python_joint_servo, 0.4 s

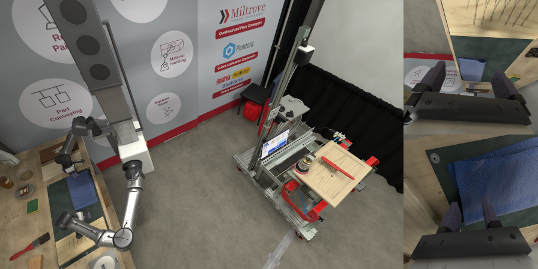R joints 84 40 -94 106 89 -75 -125, 499 -136 48, -3 17 -98, -19 97 17, 44. L joints 87 74 -76 118 109 -86 -45, 420 326 189, 0 -34 -94, 100 0 0, 94. Torso joints 334. Base. Camera -93 970 1428, -28 -59 -76, -91 41 1
right.servo_j([1.474, 0.693, -1.645, 1.845, 1.561, -1.316, -2.190])
right.gripper.move(0.044)
left.servo_j([1.518, 1.300, -1.321, 2.068, 1.904, -1.503, -0.786])
left.gripper.move(0.094)
torso.move(0.334)
base.move(0.000, 0.000, 0.000)

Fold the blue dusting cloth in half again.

right.servo_j([1.419, 0.678, -1.661, 1.815, 1.521, -1.274, -2.212])
left.servo_j([1.519, 1.301, -1.321, 2.067, 1.904, -1.504, -0.787])
